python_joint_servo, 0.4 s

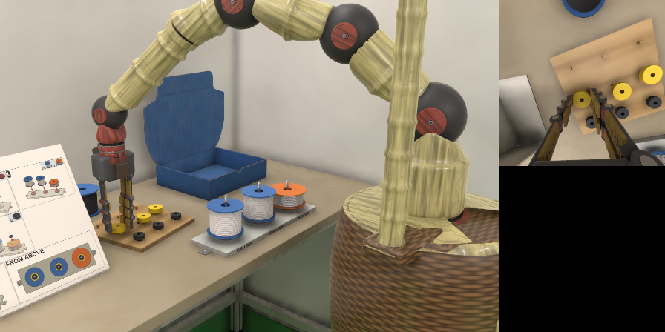R joints -30 48 16 69 0 47 -152, 654 362 45, -1 0 -100, 3 -100 0, 36. Torso joints 244. Base. Camera -512 947 596, 72 -63 -30, -66 -76 1
arm.servo_j([-0.525, 0.844, 0.284, 1.201, 0.002, 0.813, -2.645])
arm.gripper.move(0.036)
torso.move(0.244)
base.move(0.000, 0.000, 0.000)

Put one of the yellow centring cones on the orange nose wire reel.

arm.servo_j([-0.524, 0.829, 0.280, 1.207, 0.002, 0.825, -2.646])
arm.gripper.move(0.025)
